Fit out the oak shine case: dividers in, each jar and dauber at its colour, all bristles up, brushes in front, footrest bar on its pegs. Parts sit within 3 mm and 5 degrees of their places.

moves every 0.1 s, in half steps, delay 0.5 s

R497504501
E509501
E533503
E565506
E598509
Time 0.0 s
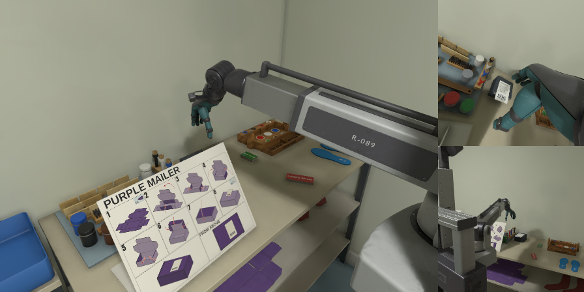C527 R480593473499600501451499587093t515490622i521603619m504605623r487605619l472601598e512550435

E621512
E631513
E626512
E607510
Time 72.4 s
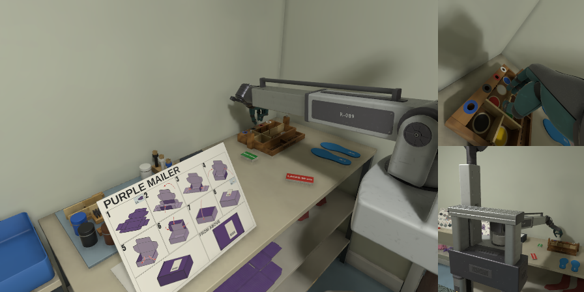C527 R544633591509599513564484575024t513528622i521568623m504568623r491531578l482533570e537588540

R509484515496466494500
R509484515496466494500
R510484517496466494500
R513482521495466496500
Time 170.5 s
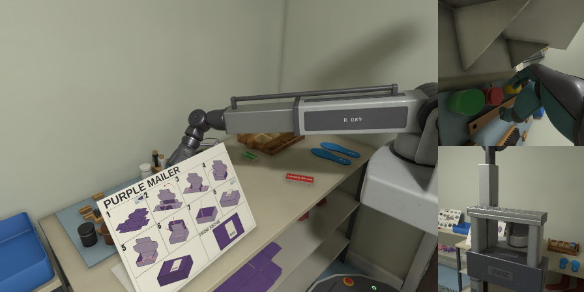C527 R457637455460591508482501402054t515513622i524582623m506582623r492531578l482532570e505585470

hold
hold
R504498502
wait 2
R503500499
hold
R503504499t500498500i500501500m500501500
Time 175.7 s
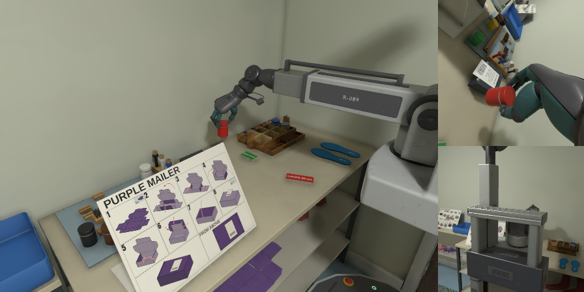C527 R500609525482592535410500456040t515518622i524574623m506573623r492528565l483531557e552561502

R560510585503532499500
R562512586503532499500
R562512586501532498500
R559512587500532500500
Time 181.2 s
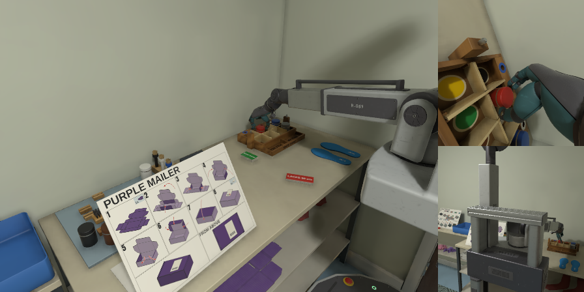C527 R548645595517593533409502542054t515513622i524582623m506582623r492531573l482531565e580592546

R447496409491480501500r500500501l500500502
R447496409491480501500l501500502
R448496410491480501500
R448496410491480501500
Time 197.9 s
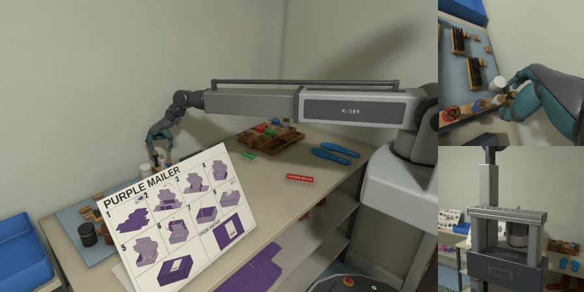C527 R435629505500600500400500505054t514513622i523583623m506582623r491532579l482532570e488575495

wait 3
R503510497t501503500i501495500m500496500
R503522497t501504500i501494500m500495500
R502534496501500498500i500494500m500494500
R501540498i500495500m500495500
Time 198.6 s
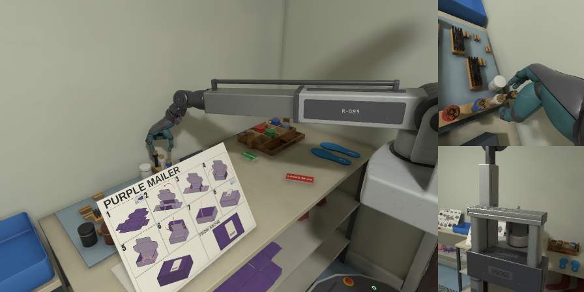C527 R435628505500600500400500505054t514513622i523583623m506582623r491532579l482532570e488575495

R503536499t500501500
R503526499t500502500
R503512499t500503500
Rt500500499i500501500
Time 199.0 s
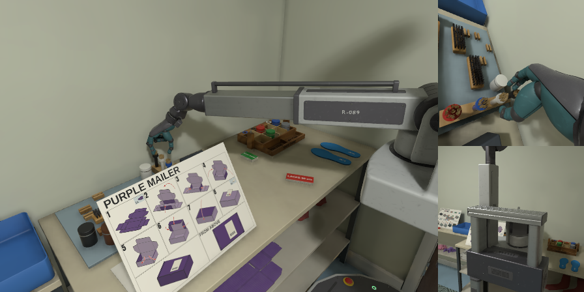C527 R435632505500600500400500505047t515516622i524578623m506578623r491532579l482532570e488577495

Rt500505499i500498500m500497499r500499498l501500500
Rt500502500i499500500m500500499r500500499l500500501
Rt500501500i500499500m500498500
Rt499503500i500497500m500496500
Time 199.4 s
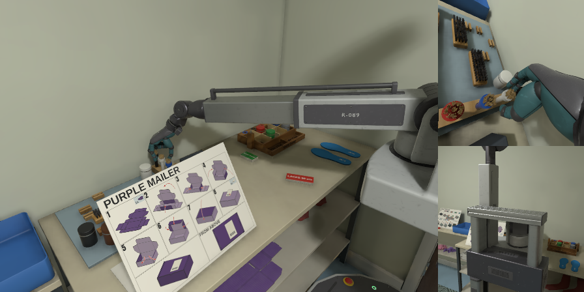C527 R435639505501600500400501505040t515519622i524574623m506574623r491532579l482532570e488584495

Rt499506500i500493500m500492500
Rt500509500i500490500m500490500
Rt500510500i500496500m500496500
Rt500504500i500495500m500496500
Rt500501499i500497499m500499499
Rt501506497i499493499m500495498r500499496l501500498
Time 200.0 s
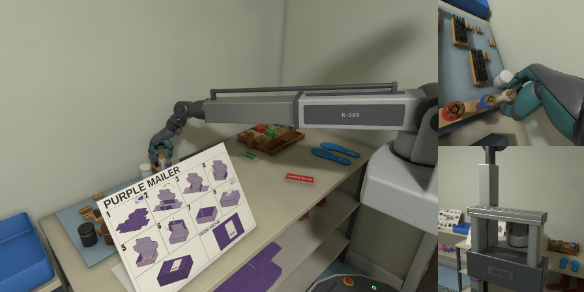C527 R435639505501600500400501505030t515524622i524570623m506569623r491532578l482532570e488584495

Rt502513495i499492498m500493497l502499496
Rt502515495r500499496
R503498499t502515495i499492498m500494498r500499496l502499496
R503488499r500499496l501499496
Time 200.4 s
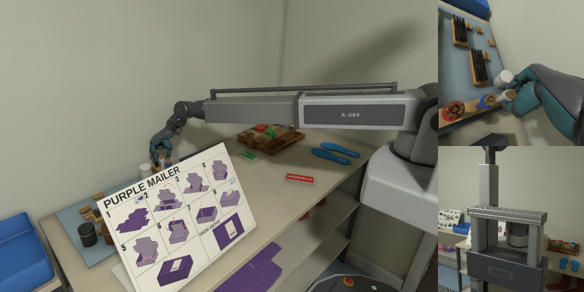C527 R435639505501600500400501505021t515529622i524565623m506564623r491532578l482532570e488584494

R503472499t502514496i498491498r500499496l501499496
R504452502m499493498r500499496l501499496
R507436505r500499496l501500497
R519426517498504499500r500499496
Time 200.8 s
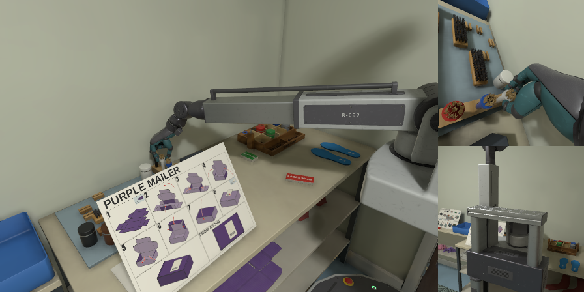C527 R435639505501600500400501505019t515529621i524564623m506562622r491531575l483531566e488584494

R537424532498510499500m500494498r500499496l500501498
R558440550500518500500
R572462562502524501500r500500496l500501498
R577478570500526500500
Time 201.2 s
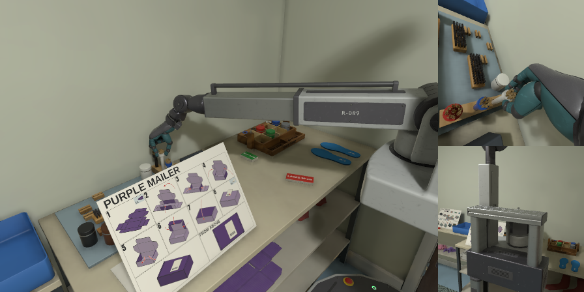C527 R435629505500600501400500505018t515529621i524564623m506562622r492529570l484530560e488576495

R579492571500524500500
R581500572501522498500r500500497
R581502572501524498500
R580504574502524501500
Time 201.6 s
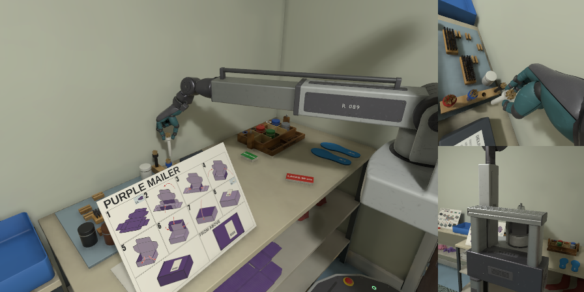C527 R447616516500600500402500518018t515529621i524564623m506562623r492528567l483531558e499564500

R581504572503524499500
R579504571501526498500
R579504571501526498500
R581504572501524498500
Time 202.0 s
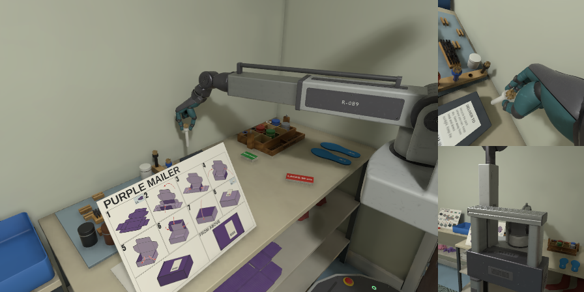C527 R462615530501600500406501533018t515529621i524564623m506562623r492529565l483531556e511564507

R581504572503524499500
R581504572502524501500
R581504572500524500500
R578504573501526498500
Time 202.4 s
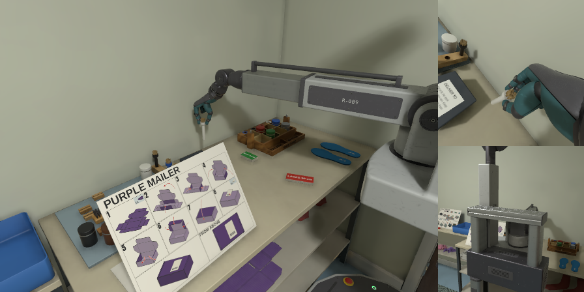C527 R479616546501600500414501551018t515529621i524564623m506562623r492529564l483531556e525564516

R578502573503526499500
R579502571503524499500
R579504571501524498500
R579504571501524498500
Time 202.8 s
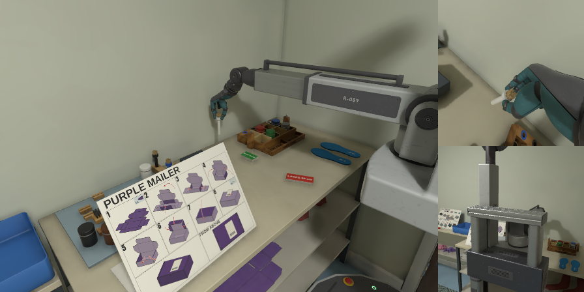C527 R497617562500600500425500566018t515529621i524564623m506562623r492529564l483531556e538565525

R581504572503524499500
R581504572502526501500
R579504571500526500500
R579504571501524498500
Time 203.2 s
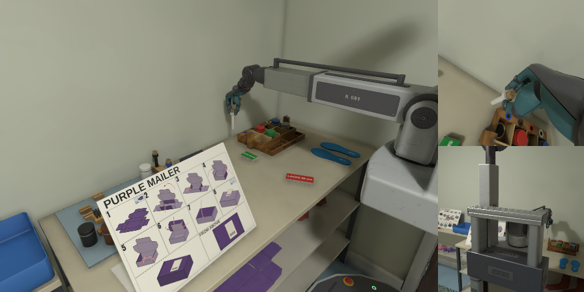C527 R514618579501600500439500579018t515529621i524564623m506562623r492529564l483531556e550566535

R579504571503524499500
R579504571503522499500
R579506571501518498500
R578510569501518498500
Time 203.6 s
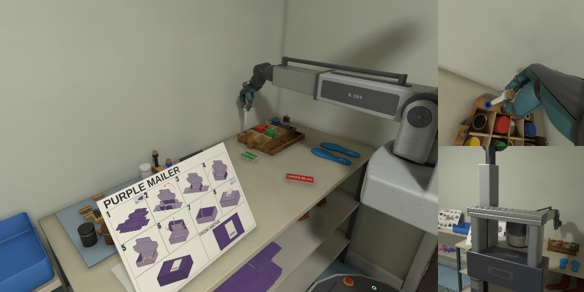C527 R531619595501600500456500590018t515529621i524564623m506562623r492529564l483531556e561567547

R573514564503522499500
R562518555502522501500
R548522541500520500500
R529524525501514498500
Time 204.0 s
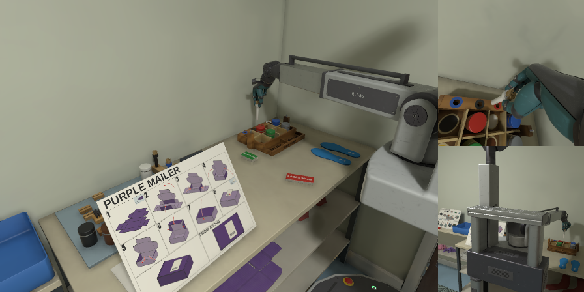C527 R549619611501600500472500596018t515529621i524564623m506562623r492529564l483531556e572567559

R515520511
R506512502501502498500
hold
hold
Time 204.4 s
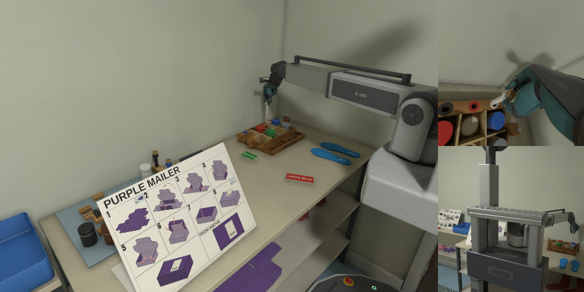C527 R563623625501600500487500599018t515529621i524564623m506562623r492529564l483531556e581570571

hold
hold
hold
R499500497
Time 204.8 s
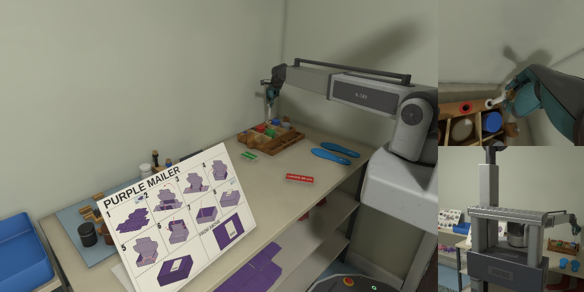C527 R566627628502600500492500600018t515529621i524564623m506562623r492529564l483531556e583573575

hold
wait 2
R503508499499500502500
R503516499
R502518501
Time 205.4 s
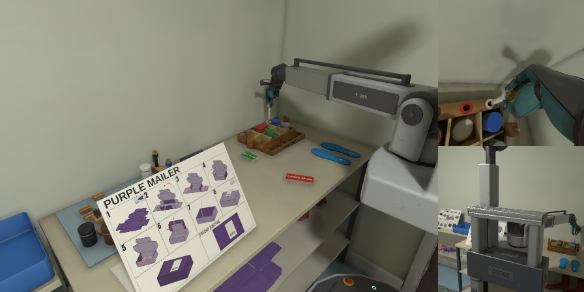C527 R566626627502600500492500600018t515529621i524564623m506562623r492529564l483531556e582573574

R502516501
R503514499
R501514498
R501516498
R501520498
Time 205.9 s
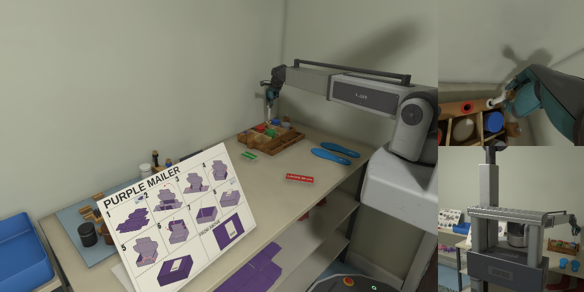C527 R566628627502600500492500600018t515529621i524564623m506562623r492529564l483531556e583575574

R503526499
R503532499
R501530498
R501524498
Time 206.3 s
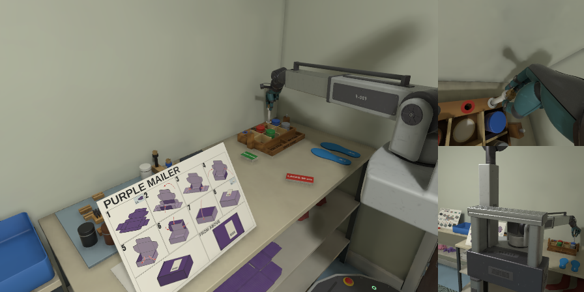C527 R566632628502600500492500600018t515529621i524564623m506562623r492529564l483531556e583578575

hold
R503506499
hold
hold
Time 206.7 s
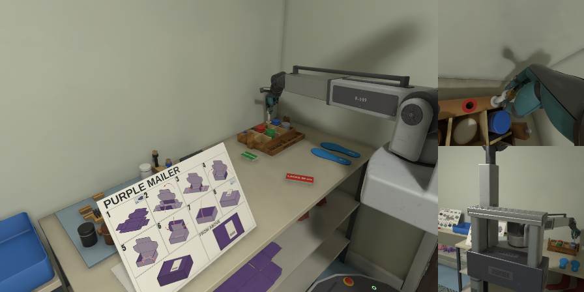C527 R566637628502600500492501600018t515529621i524564623m506562623r492529564l483531556e583583575

Rt501510497i499493498m500496498
Rt500504499i500498499m500499499r500500499
Rt500499500i500501500m500501500r500500501
R501502498r499500500
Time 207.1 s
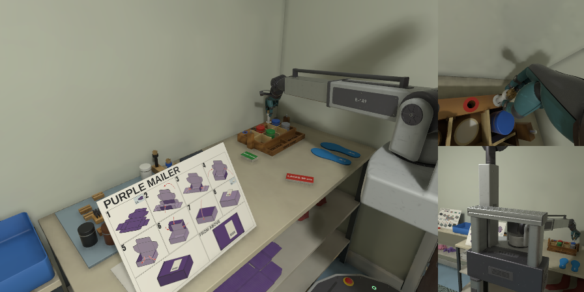C527 R566640628501600500492500600018t515529621i524564623m506561622r492529564l483531556e583585575

Rt500499500i500501500m500501500r500500499
Rm500501500r500500499
Rt500497500i500503500m500503500
Rt500494500i500507500m500509500r500500503l500499503
Rr500501506l499500505
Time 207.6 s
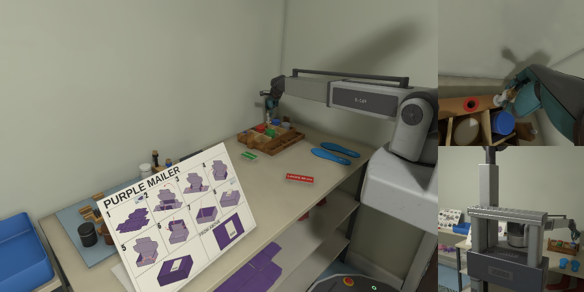C527 R566641628502600500492500600021t515528622i524565623m506562622r492529565l483531556e583586575

Rt500498500l499501510
R503498499l500501508
R503488499r499502507l500501505
R501476498
R499458493r499501503l500501502
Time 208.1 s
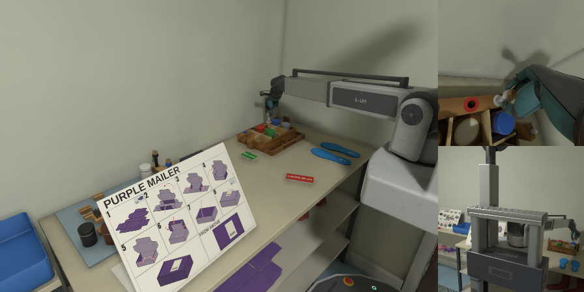C527 R566641627502600500492500600028t515525622i524569623m506567622r492528566l483531557e582586575

R495444485500502500500r500501502l500501504
R486436466500506500500
R475438444500512500500r500500501l500500502
R466456425500518500500l500500501
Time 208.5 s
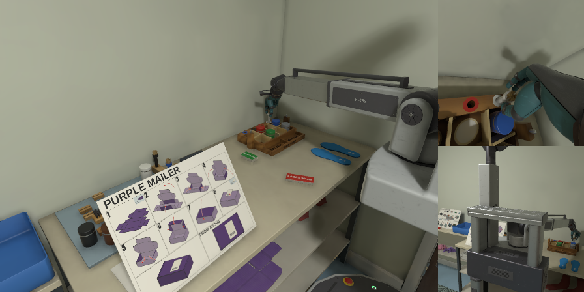C527 R566639627501600500492500600035t515522622i524573623m506572622r492530575l482531566e583583575

R458480413500520500500
R455494408500520500500
R456500406500520500500
R456500406500520500500
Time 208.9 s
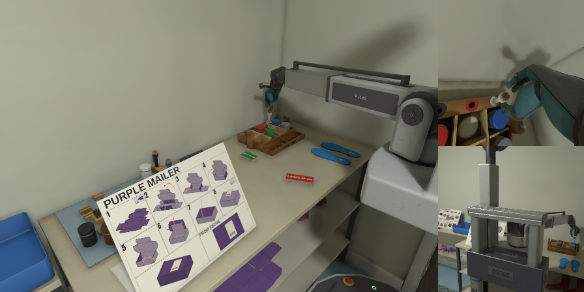C527 R564628624501600500494500600035t515522622i524573623m506572622r491532578l482532569e581575571

R456500406499520502500
R455502408497520501500
R454502408498520499500
R454500406500520500500
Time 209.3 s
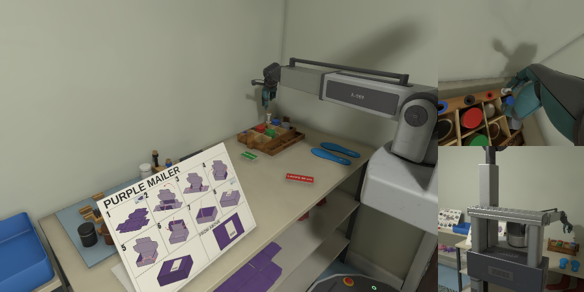C527 R554622603501600500511500599035t515522622i524573623m506572622r491531578l482532570e568569548

R456500406500520500500
R457502409498518499500
R459506414498516499500
R465510427497514501500
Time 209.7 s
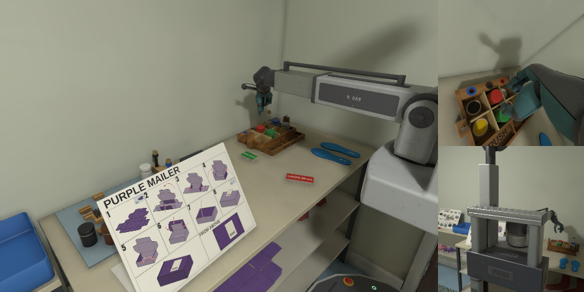C527 R544622582500600500526500597035t515522622i524573623m506572622r491531578l482532570e556569530

R470512440497514501500
R481516462498510499500
R491518479500506500500
hold
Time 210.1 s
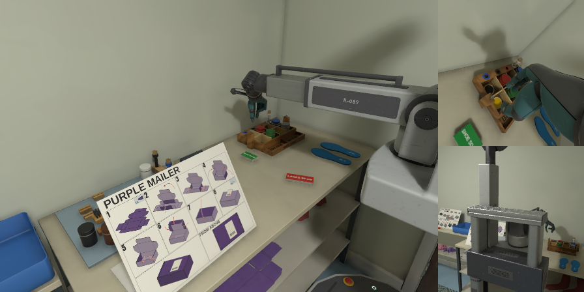C527 R535622564500600501538499592035t515522622i524573623m506572622r491531578l482532570e548569517

R501504498
hold
hold
hold
